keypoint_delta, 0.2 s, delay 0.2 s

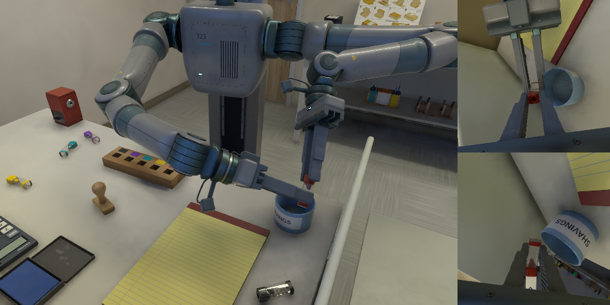R 162 435 497, 92 40 -2, -24 59 77, 21. L 179 404 529, -18 68 -71, -27 66 70, 21. Base. Camera 531, 0 54 84, 100 -1 0

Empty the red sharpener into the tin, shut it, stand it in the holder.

R501500500495512516505487483 L514501487479490502467521530 B500500500
